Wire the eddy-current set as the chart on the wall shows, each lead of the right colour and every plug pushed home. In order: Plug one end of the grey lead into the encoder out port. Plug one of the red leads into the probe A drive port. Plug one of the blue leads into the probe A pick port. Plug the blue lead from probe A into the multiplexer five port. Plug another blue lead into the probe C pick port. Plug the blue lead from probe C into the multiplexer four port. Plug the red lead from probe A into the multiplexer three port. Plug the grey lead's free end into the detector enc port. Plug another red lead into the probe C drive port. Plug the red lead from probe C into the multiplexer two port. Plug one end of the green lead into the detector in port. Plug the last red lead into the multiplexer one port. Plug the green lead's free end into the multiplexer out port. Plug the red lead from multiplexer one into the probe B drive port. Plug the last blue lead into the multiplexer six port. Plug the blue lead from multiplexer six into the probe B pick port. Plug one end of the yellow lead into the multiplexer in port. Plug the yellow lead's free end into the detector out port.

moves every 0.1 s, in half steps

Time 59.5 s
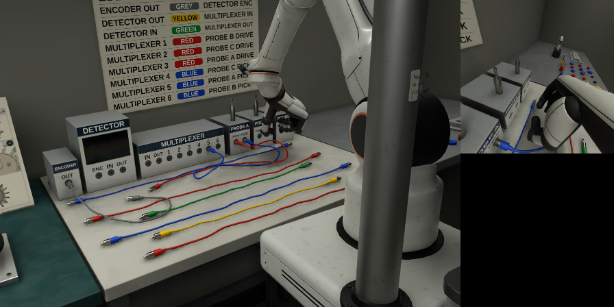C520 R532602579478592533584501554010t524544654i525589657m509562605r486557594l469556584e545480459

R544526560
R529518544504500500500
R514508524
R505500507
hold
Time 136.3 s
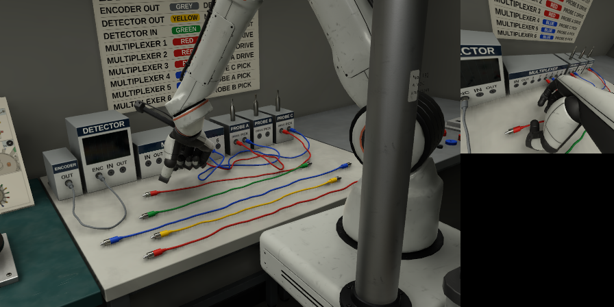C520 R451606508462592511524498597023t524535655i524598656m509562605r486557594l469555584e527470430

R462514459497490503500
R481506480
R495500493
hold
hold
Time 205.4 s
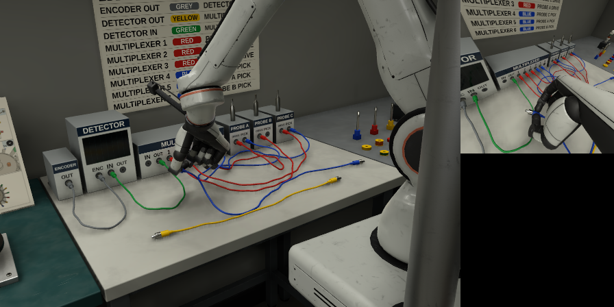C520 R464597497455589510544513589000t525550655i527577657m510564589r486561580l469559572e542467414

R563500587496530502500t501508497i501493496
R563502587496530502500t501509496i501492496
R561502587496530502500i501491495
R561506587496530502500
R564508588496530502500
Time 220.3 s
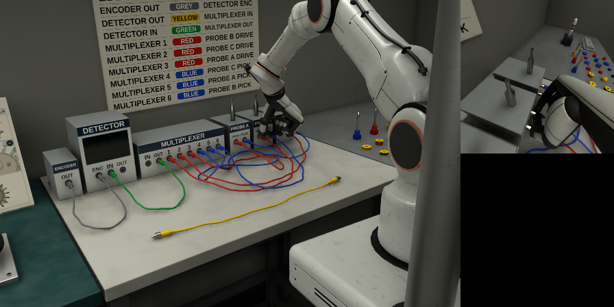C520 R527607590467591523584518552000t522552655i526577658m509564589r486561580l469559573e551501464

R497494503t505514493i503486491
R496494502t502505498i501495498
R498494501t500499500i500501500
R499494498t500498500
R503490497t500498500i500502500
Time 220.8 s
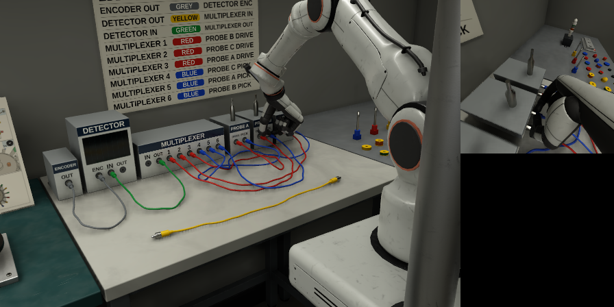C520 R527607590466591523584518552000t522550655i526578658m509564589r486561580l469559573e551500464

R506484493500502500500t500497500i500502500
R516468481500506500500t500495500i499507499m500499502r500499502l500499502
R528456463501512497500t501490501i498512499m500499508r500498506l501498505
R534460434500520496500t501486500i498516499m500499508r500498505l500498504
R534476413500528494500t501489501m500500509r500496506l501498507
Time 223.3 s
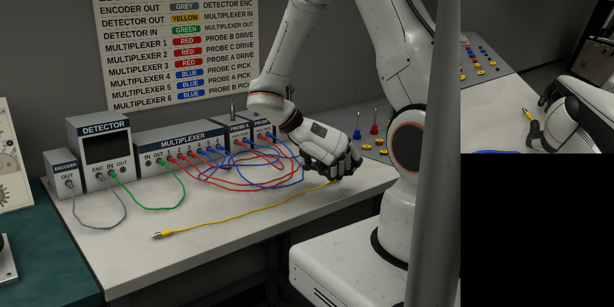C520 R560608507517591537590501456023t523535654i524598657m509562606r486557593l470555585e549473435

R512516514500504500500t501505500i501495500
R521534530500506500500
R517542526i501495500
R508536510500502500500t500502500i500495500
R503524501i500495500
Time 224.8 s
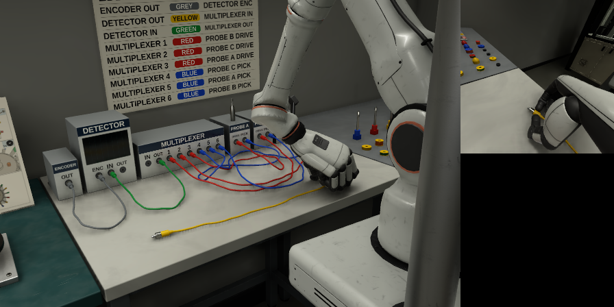C520 R563617512519591536588501453001t525548654i526579656m509562605r486557593l470555585e547479444

Rt500502499i501498498m500500496r500501497l501501497
Rt500504499i501496498m500499495r500500496l501501496
Rm500500495r500500496
Rt499505499i500496499m500500495r500500496l501501496
Rm500500496r500500496
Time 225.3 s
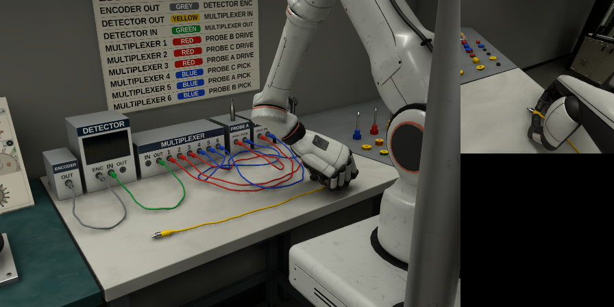C520 R563618513518591536588501453000t525549653i526578655m509562598r486557588l470557579e547480444

Rm500500496r500501496l500501497
Ri501496499m500500496r500501496l500500497
R501500497t500506499i501495499m500500496r500501496l500501497
R495480498499496498500t500508498i501494497m500500496r499501496l500501497
R482456499501492497500i501493497m500501496l500501497
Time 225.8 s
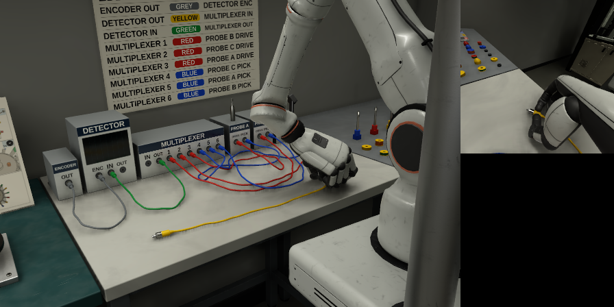C520 R562615513518591536589500455000t524550653i526577656m509562592r486558582l469559575e547479443

R452442498500486496500r499502498l500501497
R423448497500480494500t502508497i502492496m500502498r500502498
R407456499501474493500
R401462501501474493500
R401468501501474493500
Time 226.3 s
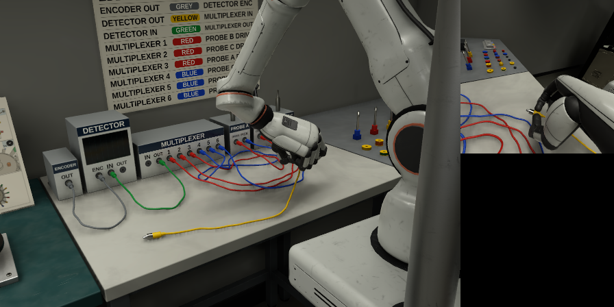C520 R539602513516590540597494475000t524550653i527577656m509564589r486560580l469559572e542475434

R397474501501472493500
R396480499501472493500
R396486499500472494500
R399490500500474496500
R395494502502472495500
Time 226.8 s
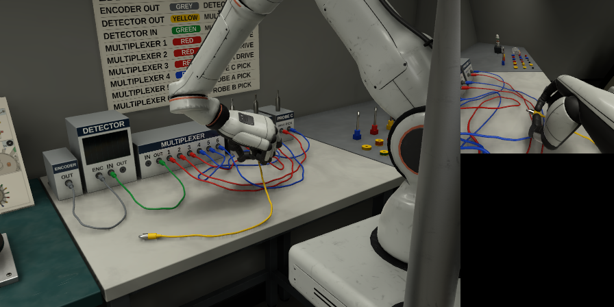C520 R510597513511589544599487500000t524550653i527577656m509564589r486560580l469559572e530479430

R397498501502472495500
R399500500502472495500
R396502499500472496500
R397504501500472496500
R397506501502472495500
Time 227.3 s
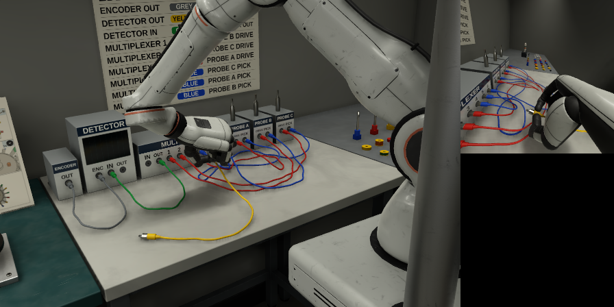C520 R483598513507588546596481523000t524550653i527577656m509564589r486560580l469559572e518487427

R399508500502472495500
R398510503502472495500
R398514505500472496500t503508498i501491496r499501499
R399518511500472496500
R410522517500472496500
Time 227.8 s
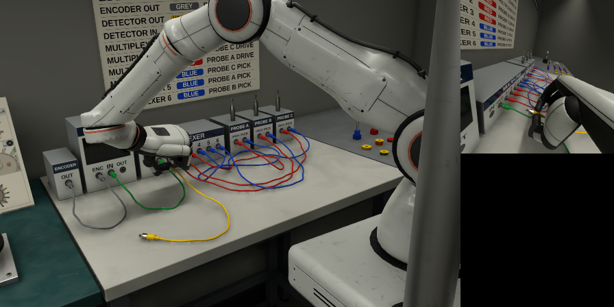C520 R451603515501588547584474547000t525550655i527576657m509564589r485561579l469559572e505500426

R433524527501478497500
R460524534502486499500t502510496i501491495r500501500
R484514524501492502500
hold
hold
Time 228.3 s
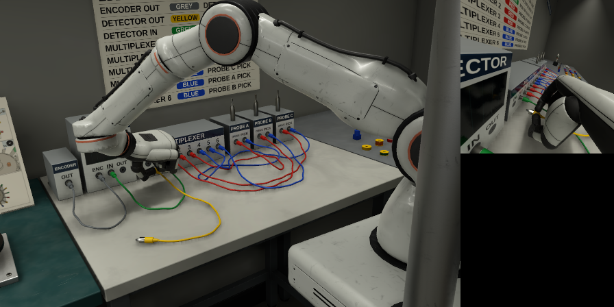C520 R443607520498588547579472555000t525550655i526576657m509564589r486561579l469559572e501509428

Rt502507497i501494497
Rt501505498i500496498
hold
R504498500i501496498m500500501l500500501
Rr500500501
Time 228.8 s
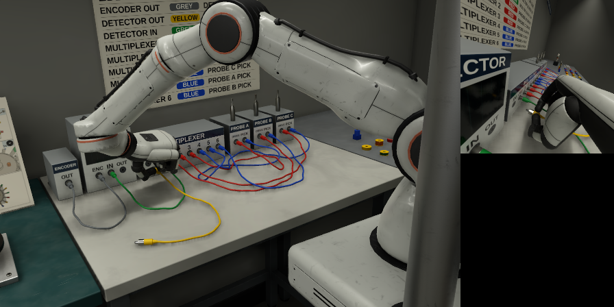C520 R443607520497588548579473555000t526550655i526577657m509564590r486561580l469559572e501508428

R504498500
hold
hold
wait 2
R493496516497500497500
R483494533494500496500
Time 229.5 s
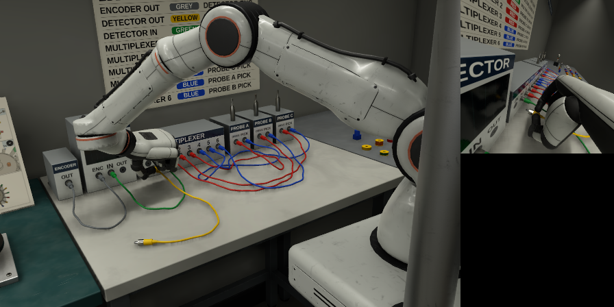C520 R442607523499589546579472555000t526550655i526577657m509564590r486561580l468560573e501510429

R483496537495502498500
R484498530497500499500t501506498i501495498r500500499
R489498520t501507497i501494497m500500499
R494496513t501508497i501493496
R497496508t501505498i500496498l501500499
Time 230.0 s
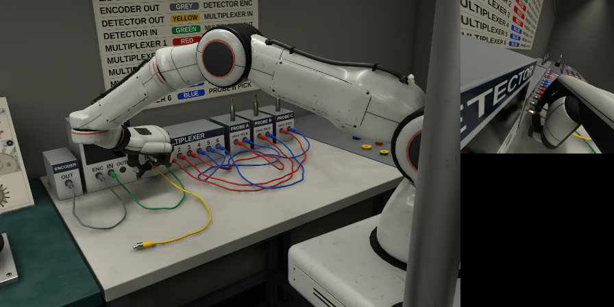C520 R438607529500590544579473556000t525550655i526577657m509564589r486561580l468559573e499518433

R496496506l501500500
R498496505i501495497
Rt502507497i501494497
Ri501493496
Rt502509496i501492496
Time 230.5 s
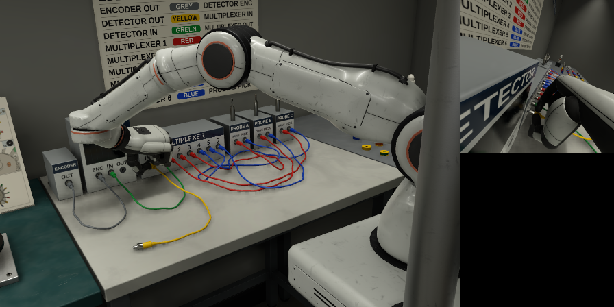C520 R438607529500590544578473556000t525550655i526577657m509564589r486561580l469559573e499519433

Ri502491495
Rt503510496
Rt502512495i502489494
R498496505t503518491i503484490m500500501
R495494509t504519490i504482489
R493494509t504520490i504481489
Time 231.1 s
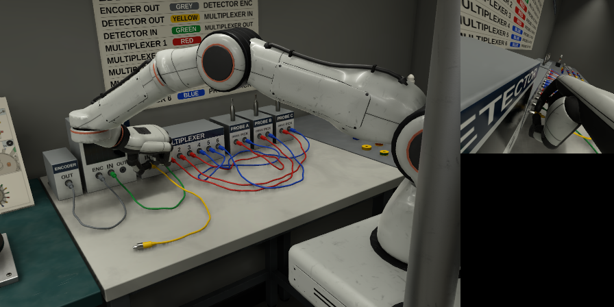C520 R437607530500590544579473556000t524551655i526577657m509564590r486561580l469559573e499520433

R491494510i503481488m500500499
R494496511
R493494514
R494494511
R495494509
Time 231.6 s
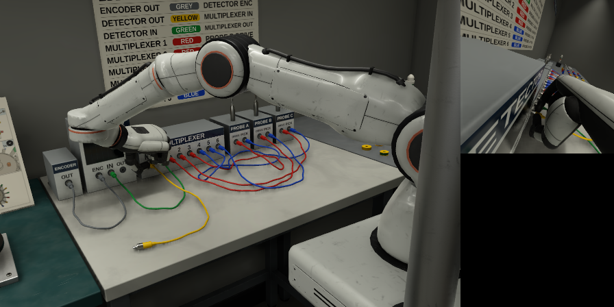C520 R436607531500590544579473555000t523551655i526577657m509564589r486561580l469559573e498523434

hold
Rt504519490
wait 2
R497494508
hold
Rt503513494i503487493
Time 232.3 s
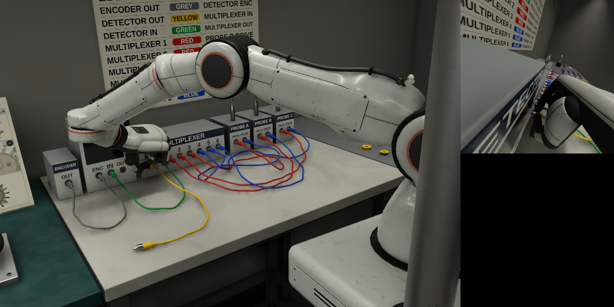C520 R436607531500590544579473555000t522551655i526577657m509564589r486561580l469559573e498524434

R500494504t501503499i501497499
Rt500499500i500501500
R503496501t501498500i499502500
R505496496t501498500i499502500
R505490491t500497500i499503500
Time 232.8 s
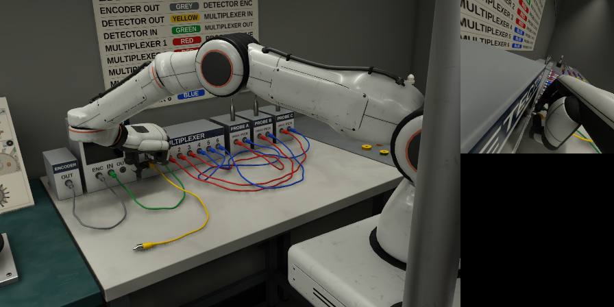C520 R436606532500590544578473556001t522549655i526579658m509564589r486561580l469559573e498523434

R505482485t501493500i499509499m500499504r500499502l500499502
R507466469499496503500t501489501i499513499m500498509r500498506l500500504
R512456450497492503500t500486502i498516499m500497511r500498505l500498505
R519462430495486504500t500491501m500499510r500498509l502496506
R523478417495482504500t500497499m499500507l501497507
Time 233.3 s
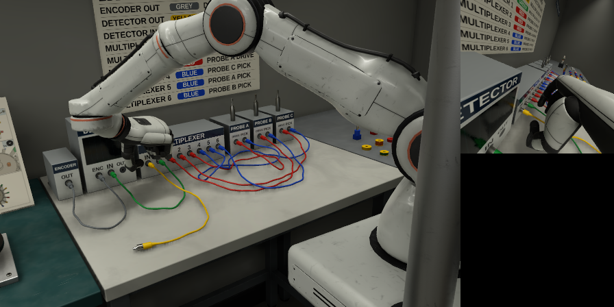C520 R438598519493590542574476563024t523534656i524597656m509561602r486558589l469556579e503505428

R524488406493480505500t501501498r500499507
R527492401491478506500m500501503r500500503l501500503
R529496396491478506500r500500502l501500502
R529498396491478506500
R529498396491478504500
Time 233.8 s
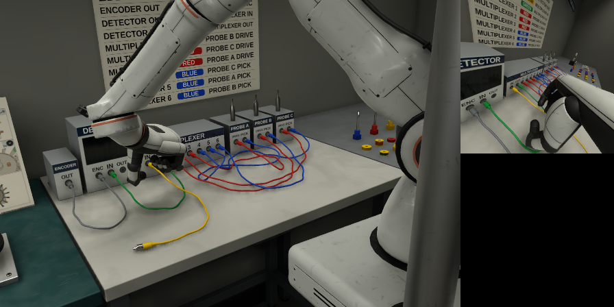C520 R444597490479591535560484579023t524535654i524598656m509562605r486557594l470555584e516482413

R527498396491478504500
R526502394490476506500
R526506399490476506500
R528514398491476506500
R526522399491476506500
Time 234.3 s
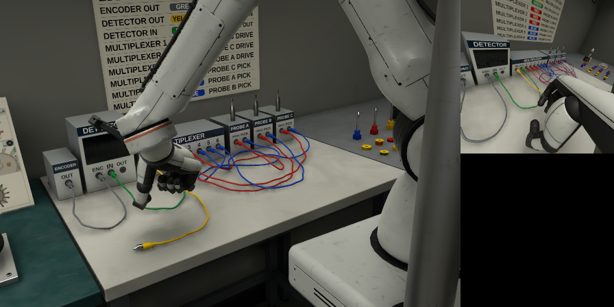C520 R451600461467592523541492591023t524535654i524598656m509562606r486558594l470555584e530470401

R526528403491476506500
R523532407491478504500
R520528421491482504500
R515522440493486503500
R508514467
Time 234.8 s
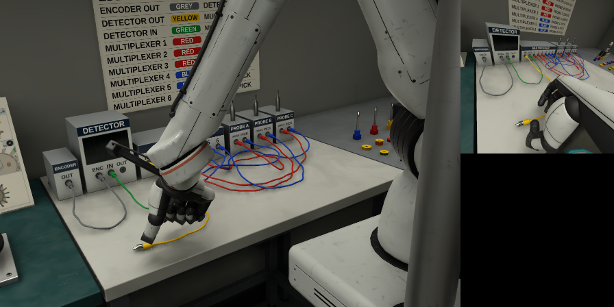C520 R456607439460591512526499597023t524535654i524598656m509562606r486558594l470555584e536466395

R503504490
hold
hold
hold
hold
R500498500
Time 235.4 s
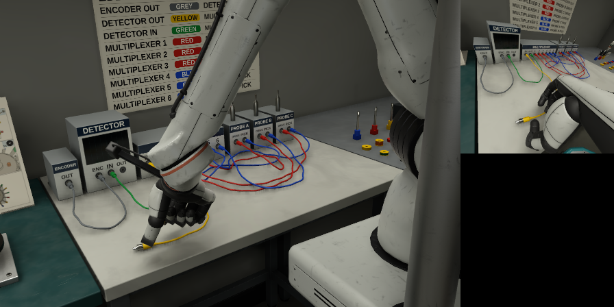C520 R456607439461591511525500597023t524535654i524598656m509562606r486558594l470555584e536466395

R498500501
R500500500
hold
hold
R482516503500496500500t501505500i501495500
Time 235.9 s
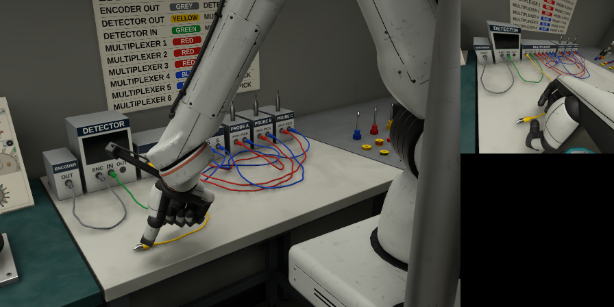C520 R455607439461591511525500597023t524535654i524598656m509562606r486558594l470555584e536466395

R465534504500494500500
R471540503500494500500i500495500
R487536501t500502500i500495500
R498526501i501495500
R502516499t500502500i501495500
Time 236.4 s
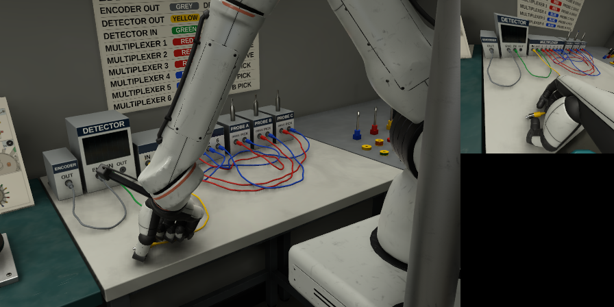C520 R449617439460591509522500598014t524541654i525590657m509562606r486558594l470555584e525472396

R503506501t500503500i501495500
Ri500496500
R503504501t499503500i500496500
Rt499503501i500496501
Rt499504501i500496501
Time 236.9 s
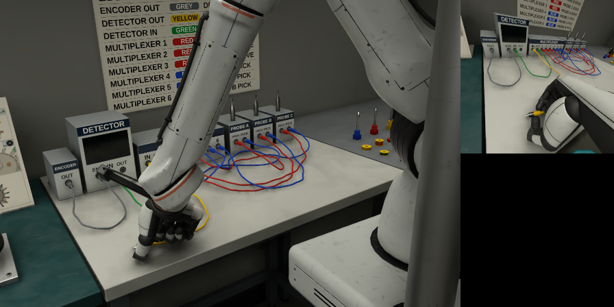C520 R449617439460591509522500598006t525545654i526583656m509562606r486558594l470555584e525472396

Rt499504501i500496501
Rt499504500i500495500
Rt499504500i500495500
Rt499500500i500499500
Rt500502499i501498498m500500498r500500499l500500499
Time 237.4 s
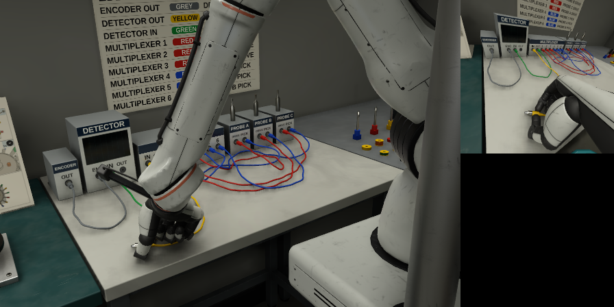C520 R449617439460591509522500598001t525548654i526579657m509562605r486558594l470555584e525472396

Rt500504498i501497497m500499495r500500496l501500496
Rt500505498i501496497
Rt500505499i501495499m500500495r500500496l501501496
Rm500500495r500500496l501501496
Ri500496499r500500496
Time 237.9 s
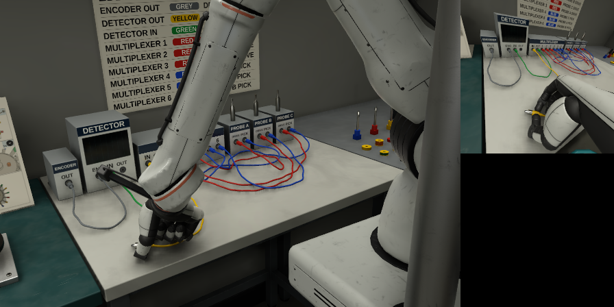C520 R449617439460591509522500598000t525549654i527577656m509562597r486557587l470556578e525472396

Rt500506499i500495498m500500496r500501496l500501497
R503498501t500507498i501494498m500500496r499501496l500501497
R502476506498504501500t500509497i501493497m500500496r499501496l500501497
R498450516498510501500t500508497m500500496r499501496l500501497
R491434541495520504500i501494497m500501497
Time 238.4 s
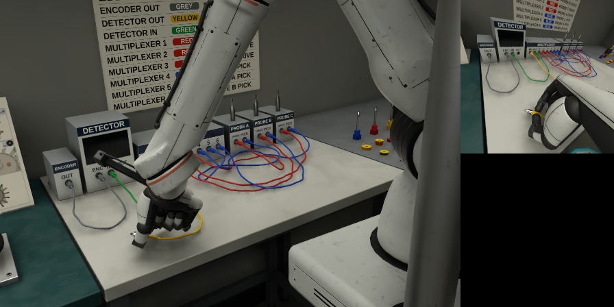C520 R448610442460591510527501596000t525550654i526577656m509562591r486558581l469558574e529470396

R484434567493528505500i501493497r500502498l500501498
R476442585491532506500t501509497i502492496m500502498l500501499
R472454591491532506500t501509496r500502499
R473468597492534507500t501510496i502491495
R473480599494534507500
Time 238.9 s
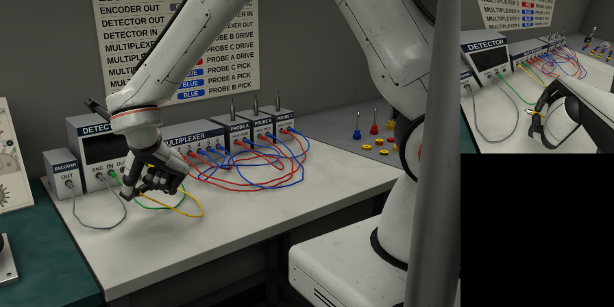C520 R441598466458590515555512583000t525551655i527577657m509564589r486561580l469559572e529470404

R472494602494534507500
R471502600494532507500
R473510599494532507500
R473514597494532507500
R471522598494534507500
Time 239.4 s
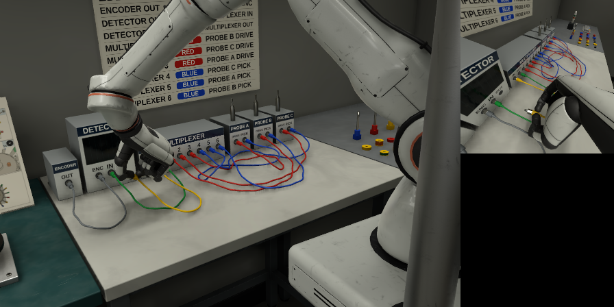C520 R432600494460589521577521560000t525551655i527577657m509564589r486561580l469559572e517483417

R468528593494532507500
R471530572496524506500
R475526551498516505500
R488512524500508504500
R498500505
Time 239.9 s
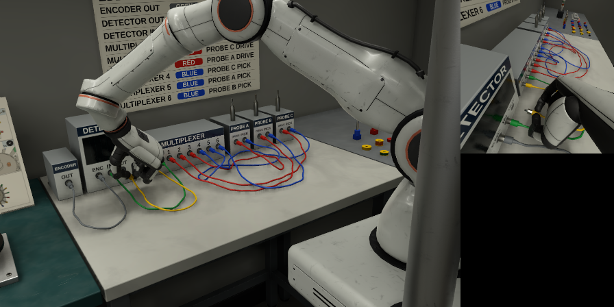C520 R426607509461589524586526545000t525551655i527577657m509564589r486561580l469559572e507500429

hold
Rt501507497i501493497r500501499
Rt500504498i500495498
R502498499
R499498507500496500500m500500501r499500500
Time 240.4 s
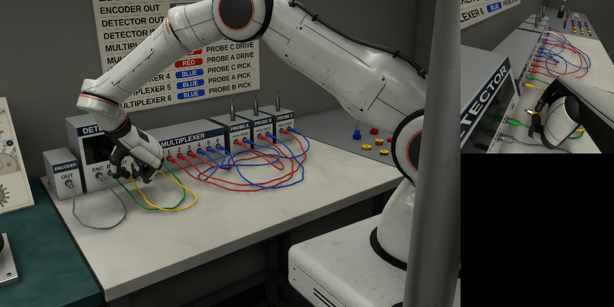C520 R426607509460588525585526546000t525550655i526577657m509564589r486561579l469559572e507500429

R494498522495490498500l501500501
R489498532494488496500
R487498531t501505498
R487498522
R490496517
